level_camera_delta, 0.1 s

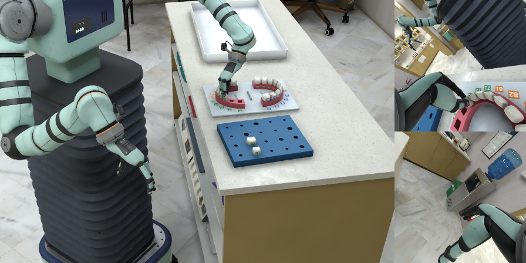R -149 792 950, 0 100 0, 81 0 -59, 81, tips 13 -10 103, 18 89 104, 3 90 105. L 95 941 1603, 0 100 0, 52 0 85, 0, tips 13 -32 105, 14 -46 105, 5 -37 58. Base. Camera 999, 0 57 82, 100 0 0

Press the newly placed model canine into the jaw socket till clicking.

R501500500500500500500 L499511500500500501501t501491497i501506498m500500499 B500500500
